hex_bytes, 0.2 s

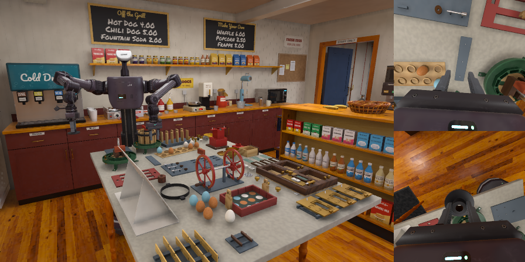R -821 339 1567, 0 100 0, -22 0 98, 33. L -317 444 1731, 0 100 -1, -84 -1 -55, 42. Base. Camera 621, 0 22 98, 100 1 0

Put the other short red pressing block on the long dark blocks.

7F98007FE800800800FFF89D54B7F98137F67CD9EC800800800
